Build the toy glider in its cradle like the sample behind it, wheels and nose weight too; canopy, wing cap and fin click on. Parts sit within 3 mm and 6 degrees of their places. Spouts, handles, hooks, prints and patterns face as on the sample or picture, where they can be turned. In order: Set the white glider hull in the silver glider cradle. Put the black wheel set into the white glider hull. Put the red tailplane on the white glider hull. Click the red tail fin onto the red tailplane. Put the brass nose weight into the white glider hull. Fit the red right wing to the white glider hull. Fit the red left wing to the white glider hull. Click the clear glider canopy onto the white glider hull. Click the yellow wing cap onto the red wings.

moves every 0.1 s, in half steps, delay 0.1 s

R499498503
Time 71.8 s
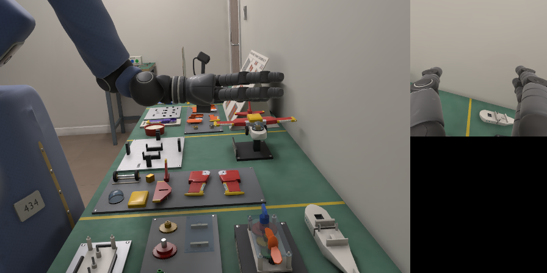C518 R531538437600507495498467406152t500408677i515590678m485590678e428437394

B497503501
B491509502
B482518504
R494496506 B473527506
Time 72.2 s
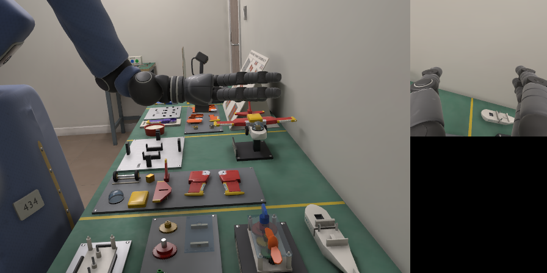C518 R527538442600507496499467406152t500408677i515590678m485590678e424437399

B465535508
B460540509
B456543510
B455545510
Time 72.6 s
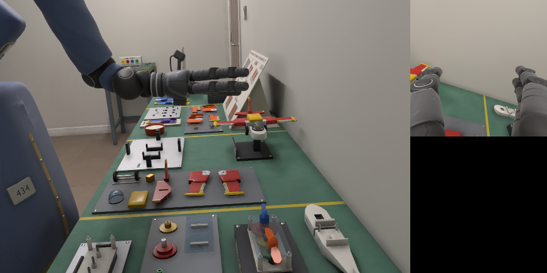C518 R512538465600507498501467406152t500408677i515590678m485590678e410437419

B456544510
B459541509
B463536508
B470530507
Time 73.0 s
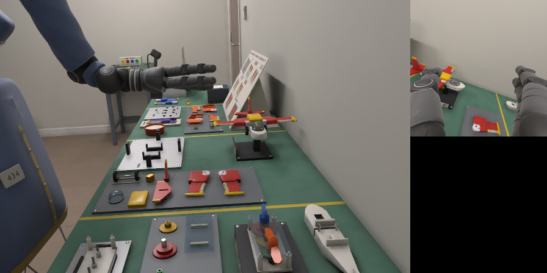C518 R496538486600507501503467406152t500408677i515590678m485590678e398437435

B479521505
B488512503
hold
hold
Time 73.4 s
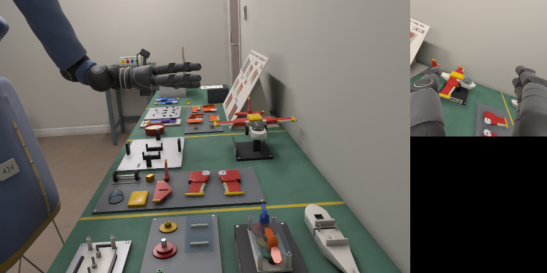C518 R489538497600507502504467406152t500408677i515590678m485590678e390437446

hold
hold
hold
hold
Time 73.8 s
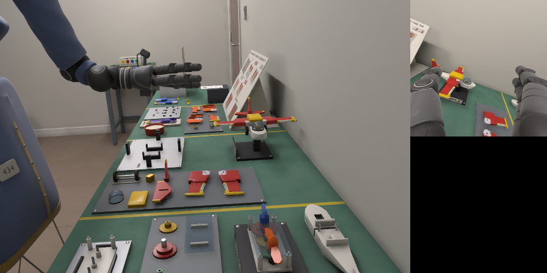C518 R489538496600507502504467406152t500408677i515590678m485590678e389437446

hold
R501496496504500507500t500503500i500497500m500497500
R505496490511500515500t500512500i500489500m500489500e517488417
R508494480519500525500i500489500m500489500e511482381
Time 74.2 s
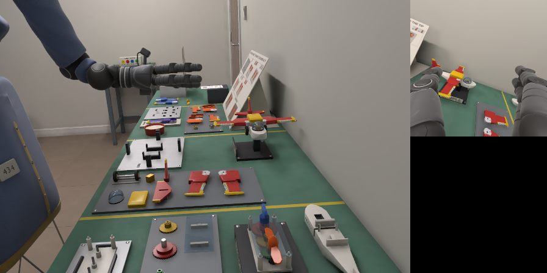C518 R490538495599512502506471404150t500413677i515585679m485585679e391436438

R511494477521502533500t500510499i500489499m500489499e517488353
R513494475525502536500t500508499i500490499m500490499e532500336
R516498472528504539500t500507500i500489500m500489500e539516331
R518498467531508542500t500506500i500488500m500488500e541526337
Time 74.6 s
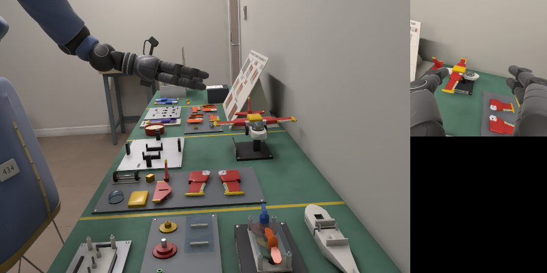C518 R492538490594533504508488401125t500424676i515572678m485572678e393435416

R520496464532510546500t500506500i500488500m500488500e539536344
R525498460535514548500t500507500i500488500m500488500e538544359
R526500458535520548500t500508500i500488500m500488500
R527502455534524546500t500508500i500488500m500488500
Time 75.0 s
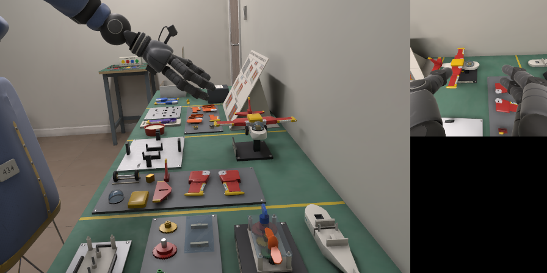C518 R497539480577564508495518402100t500434677i515556678m485556678e402444378

R529502453533528544500t500509500i500495500m500495500
R531504448533532542500t500509500i500495500m500495500
R532506445531538538500t500510500i500497500m500497500e530540444
R534510443528542533500t500509500i500497500m500497500
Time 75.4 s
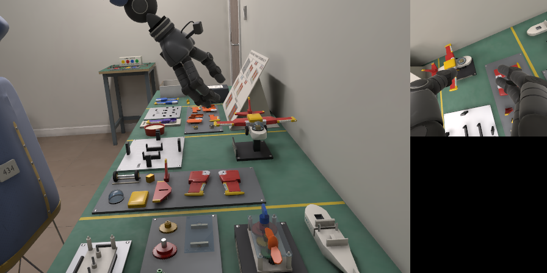C518 R503541470558581511469535412084t500443677i515549678m485550678e408451365

R533510441526546527500i500493500m500493500
R536512438525550523500t500502500i500499500m500499500
R537514433525554517500t500508499i500494499m500494499
R537514433523556511500t500502500i500502500m500502500e515530468
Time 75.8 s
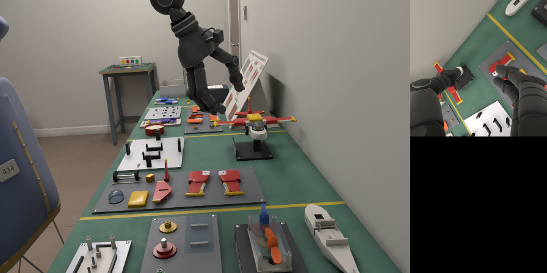C518 R512545454544589510430542442071t500451677i515545678m485545678e414461354

R535512434521556508500e511526469
R536512436521558506500e511528469
R536514431520558504500e512530467
R536516431520558502500t500499500e510530467
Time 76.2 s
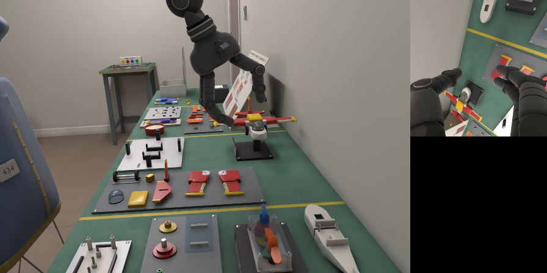C518 R520548439543590507411543484072t500452677i515546678m485546678e416467347

R537512433521558499500e501520472
R535512434521558499500e500518475
R535514434521558501500e506524473
R537514433521558501500e510530473
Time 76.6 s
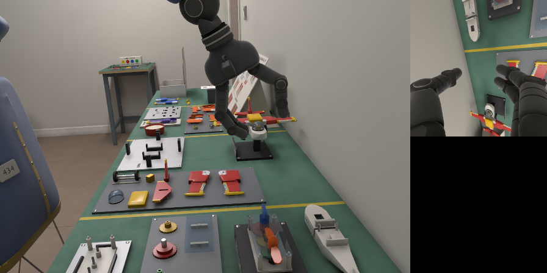C518 R528552423544590503414541531072t500452677i515547678m485547678e417471341

R537516433522558503500e513532475
R537514433523558505500e516530478
R537512433521556508500
R536514436521554512500
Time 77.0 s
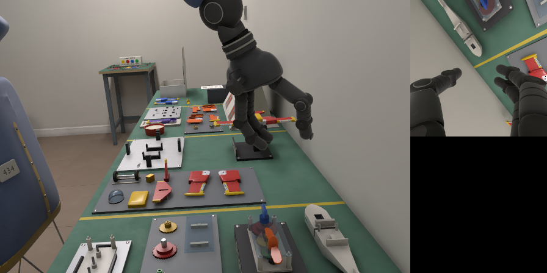C518 R535555410542591500432531566072t500452677i515547678m485547678e418476337

R536522438518554517500
R535532440516554522500e538516525
R536542442515554527500e540504544
R532546445512550530500e552514548
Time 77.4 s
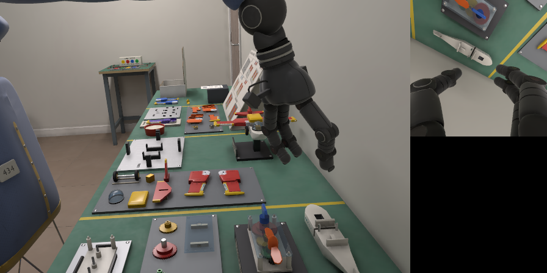C518 R544563394525597500466509594072t500452677i515547678m485547678e427480341

R530552450508544531500e561518558
R524552458505538528500e559516563
R518540471503530522500e552514561
R510526480501520515500e540510550
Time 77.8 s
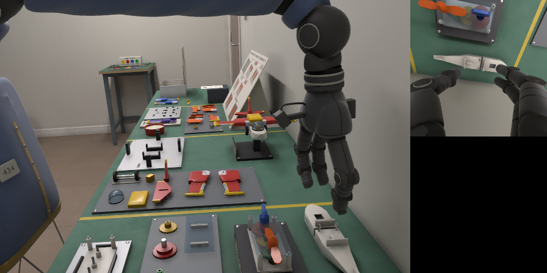C518 R549574385504600502493498600072t500452677i515547678m485547678e438483353

R505512490499510509500e523502539
R501504496499504504500e514500523
hold
hold
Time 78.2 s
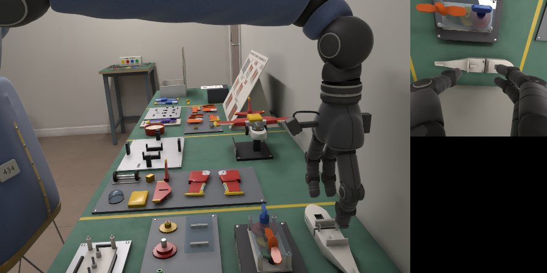C518 R550576383500600502498498600072t500452677i515547678m485547678e441482358

hold
R499496503
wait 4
R497496503
R495494504
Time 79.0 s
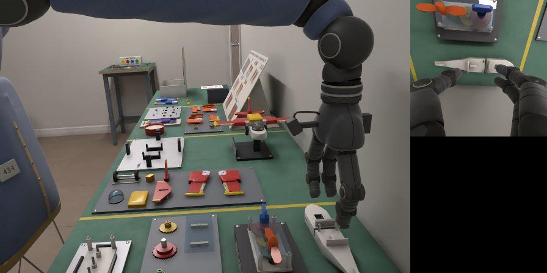C518 R550576383500600502498498600072t500452677i515547678m485547678e441483358

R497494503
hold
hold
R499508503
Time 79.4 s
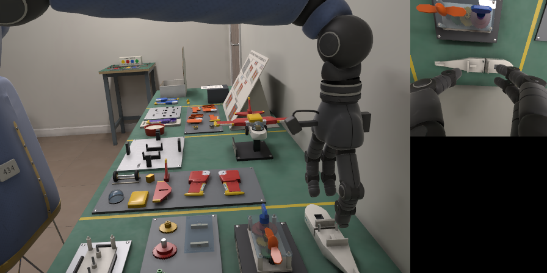C518 R550576383500600502498498600072t500452677i515547678m485547678e441482358

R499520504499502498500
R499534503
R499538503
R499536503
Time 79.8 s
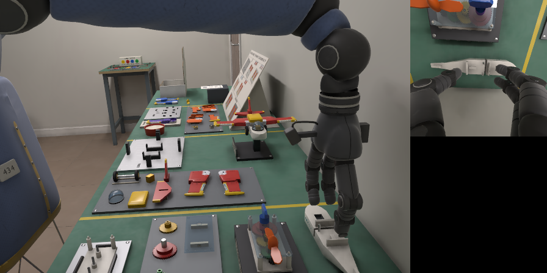C518 R550583383500600502499498600072t500452677i515547678m485547678e442486355

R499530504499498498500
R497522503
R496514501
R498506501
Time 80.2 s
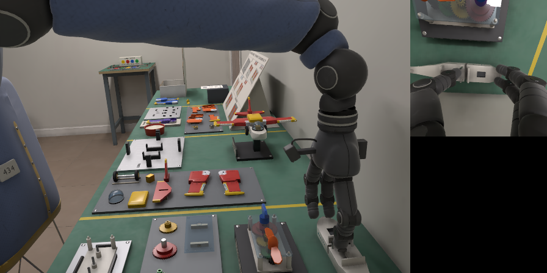C518 R550588384501600501498499600073t500451677i515547678m485547678e442488353

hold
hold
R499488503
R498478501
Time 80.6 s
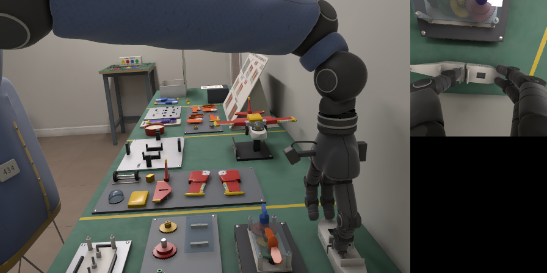C518 R550588383501600501498499600073t500451677i515547678m485547678e442488353

R498466494499502498500e494488508
R499462484499502496500
R501460472
R504462461
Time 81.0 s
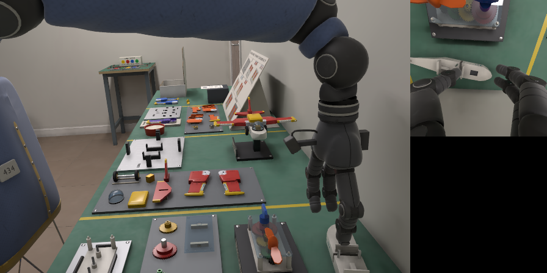C518 R550581380503600501499499600073t500451677i515547678m485547678e440485353

R505474458
R506484460500502500500
R503492472501502502500
R501496485499500504500
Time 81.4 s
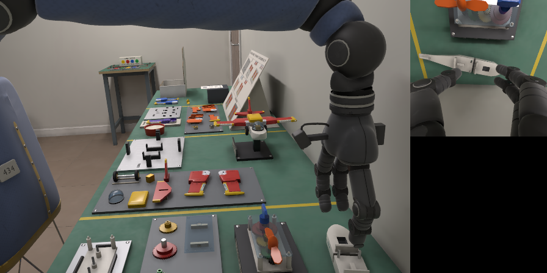C518 R552578371502600502500498600073t500451677i515547678m485547678e439485353

R499498496499500503500
hold
hold
hold
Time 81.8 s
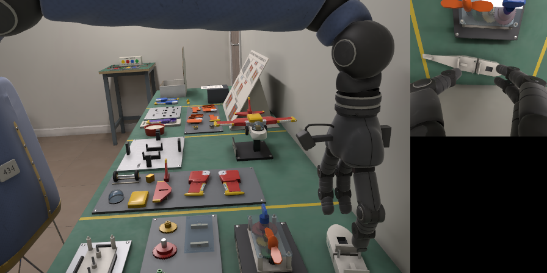C518 R551578370501600502500498600073t500451677i515547678m485547678e440485353

hold
R498496494499506498500
R498496486499510498500
R496496480499512498500
R498496480500514500500
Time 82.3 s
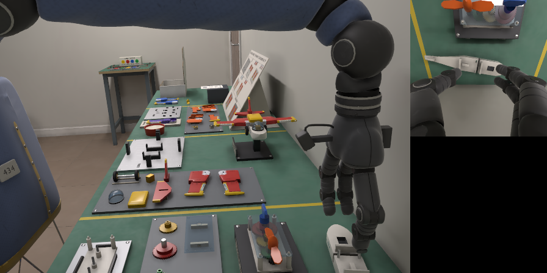C518 R551578368502600501505499600073t500451677i515547678m485547678e439485351

R498496482501514502500
R498498486499512503500
R496498493
R497498499500502500500
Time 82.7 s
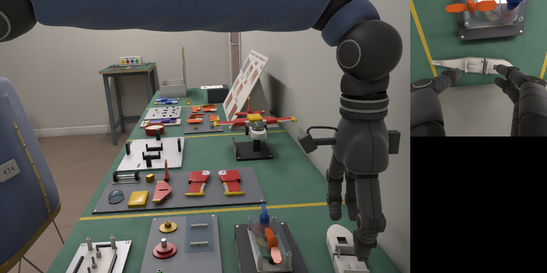C518 R551578365501600501514498599073t500451677i515547678m485547678e440486351

hold
hold
hold
hold
hold
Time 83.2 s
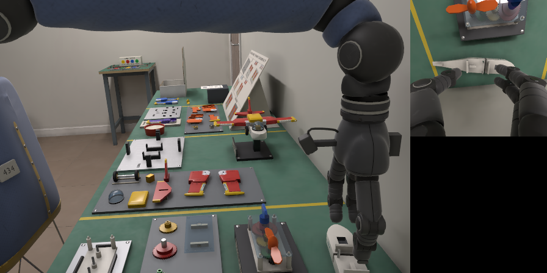C518 R551578364501600502514498599073t500451677i515547678m485547678e440487351

R498506501e508506506
R498518501
R499526503
R499532503
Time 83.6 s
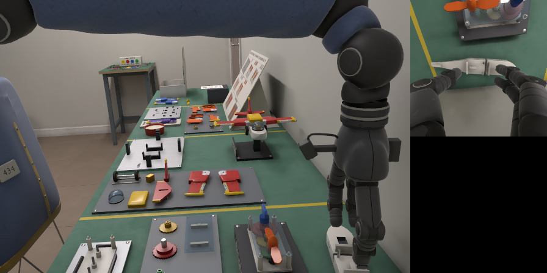C518 R551581364501600501515499599073t500451677i515547678m485547678e440487351

R497530503
R496526501
R498518501
R499512503
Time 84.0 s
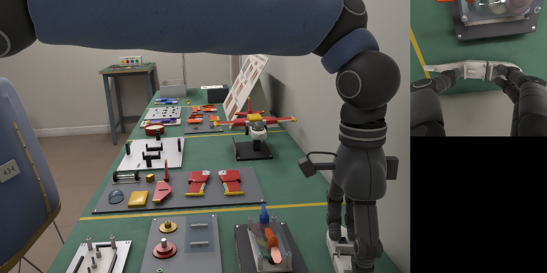C518 R551588364501600501514499599073t500451677i515547678m485547678e440490348

R499504503
hold
hold
Rt500508500i500492500m500492500
R498502501t500512500i500488500m500488500
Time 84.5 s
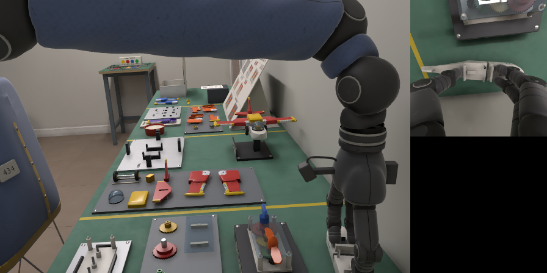C518 R551589364501600501514499599073t500451677i515547678m485547678e441491347

Rt500512500i500488500
Rt500504499i500498499m500498499
Rt500511497i500493498m500492498
Rt500519495i500486497m500486497
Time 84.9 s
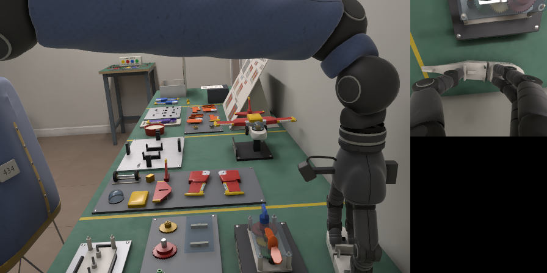C518 R551589364501600501514499599061t500457677i515540678m485540678e441491347

R499500503t500521495i500484497m500484497
R499492503t500522495i500482497m500482497
R497482503t500522495
R494462506500498500500
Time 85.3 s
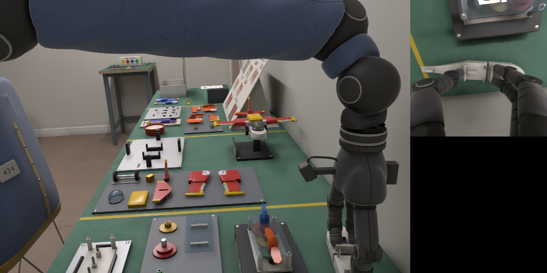C518 R551589364501600501514499599058t500458676i515539678m485539678e441491347

R489444512500494500500
R484428522500488500500e493464530
R480414530500482500500e487454538
R473402540500476500500e482450542
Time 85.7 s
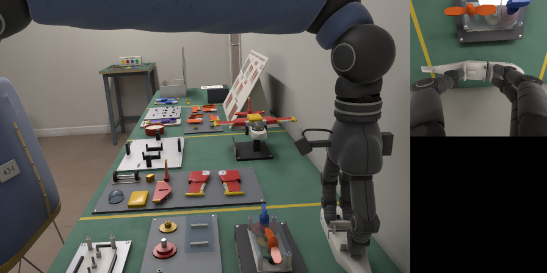C518 R549574368501600502506498600058t500458676i515539678m485539678e437482352

R466404549498470501500e478448541
R460416557498466501500e476452535
R456432565500460500500e469446540
R451456569500456500500e461444536
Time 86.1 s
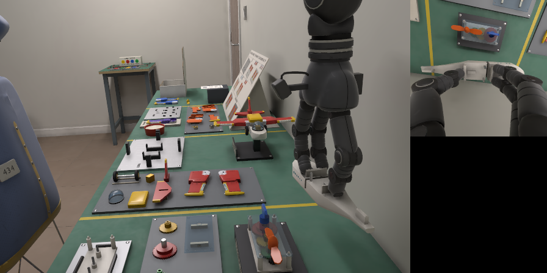C518 R541557380501600501480499598058t500458676i515539678m485539678e429470359

R447470576500452500500e464454525
R446486579500450500500e470470510
R445496581500450500500e480486496
R443498582500450500500e485490492
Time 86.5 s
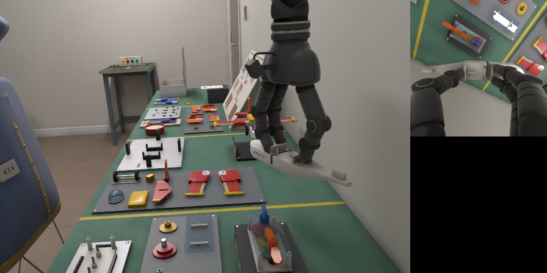C518 R531553394501600500450500587058t500458676i515539678m485539678e423462363

R443498582500448500500e483488499
R443500582501448502500e483486506
R443504582501448502500e485486507
R443508584500448500500e488486508
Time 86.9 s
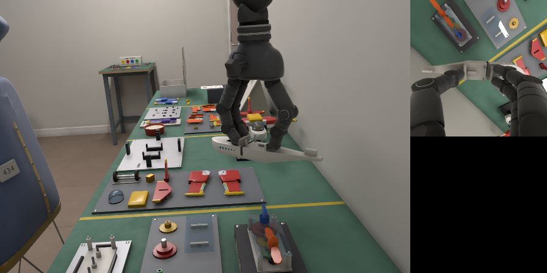C518 R519554412501600500421501561058t500458676i515539678m485539678e418459363

R443510582500448500500e493492504
R443512582503450501500e503502501
R445512581503450501500e507504502
R445514581501448502500e518516498
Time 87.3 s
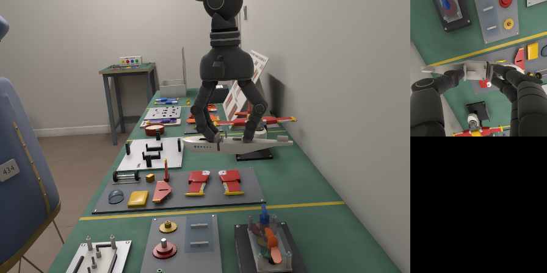C518 R507557429501600500404501527058t500458676i515539678m485539678e415456365

R443512584500448500500e520514502
R445514581501448502500e511502513
R443510582501448502500e506492525
R441512583501450502500e505492528
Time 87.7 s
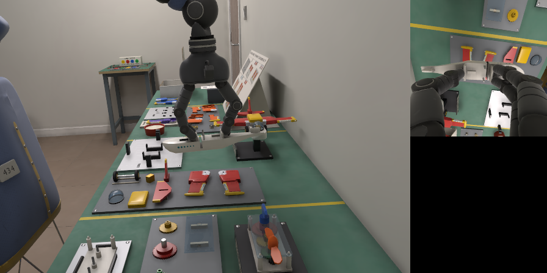C518 R496560447501600499401501487058t500458676i515539678m485539678e417456367

R443512582500450500500e504492530
R445512583500448500500e505492534
R445512581501448502500e506492536
R443514582501448502500e506492538
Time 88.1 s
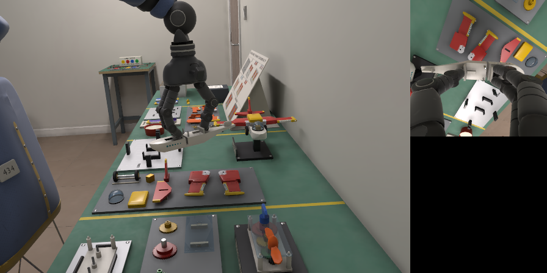C518 R483564467501600499416500446058t500458676i515539678m485539678e418453378

R443514582503448501500e507492540
R445512581501450502500e506492544
R445512581501450502500e507494548
R443514584501448502500e506494551
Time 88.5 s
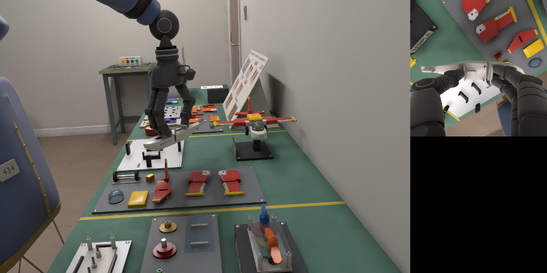C518 R471567485501600499442500418058t500458676i515539678m485539678e418450389

R443514582501448502500e505494553
R445514581501450502500e504494556
R446514579503450501500
R452514571502456499500
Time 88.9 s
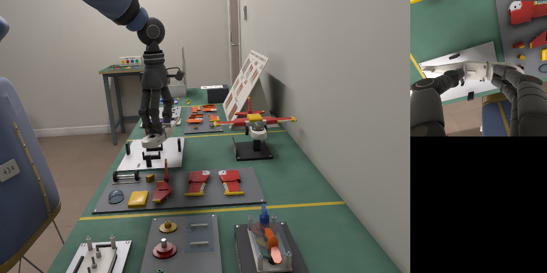C518 R460571500501600499473499404058t500458676i515539678m485539678e418448399

R459514560500462500500
R469512546501472502500
R479510532501482502500
R489506516502490499500
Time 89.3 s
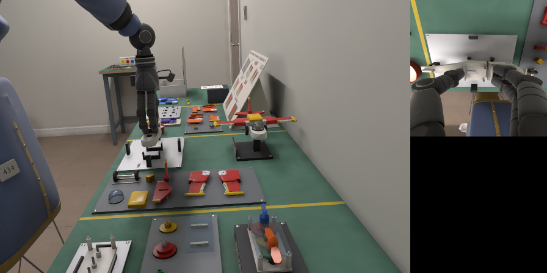C518 R453574512501600499499499400058t500458676i515539678m485539678e418448410

R494502508
hold
hold
hold
